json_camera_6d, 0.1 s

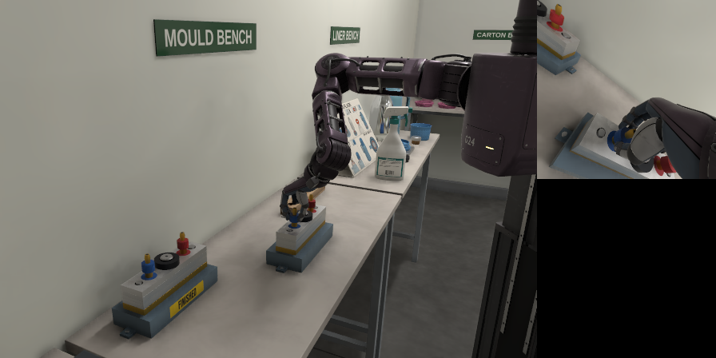R 66 95 1108, 1 94 34, -79 -20 58, 17, tips 12 25 103, 20 55 105, 4 56 105, -9 36 47, -18 35 43. Base. Camera 559, 0 -95 -32
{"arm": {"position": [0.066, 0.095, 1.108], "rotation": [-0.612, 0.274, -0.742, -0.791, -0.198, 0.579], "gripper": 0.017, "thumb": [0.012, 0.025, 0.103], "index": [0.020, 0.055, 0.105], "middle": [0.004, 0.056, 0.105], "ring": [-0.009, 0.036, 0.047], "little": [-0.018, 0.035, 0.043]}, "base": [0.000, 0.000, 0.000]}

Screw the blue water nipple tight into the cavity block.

{"arm": {"position": [0.065, 0.094, 1.108], "rotation": [-0.797, 0.220, -0.563, -0.604, -0.262, 0.753], "gripper": 0.003, "thumb": [0.015, 0.042, 0.098], "index": [0.019, 0.047, 0.103], "middle": [0.005, 0.047, 0.102], "ring": [-0.009, 0.036, 0.047], "little": [-0.018, 0.035, 0.043]}, "base": [0.000, 0.000, 0.000]}
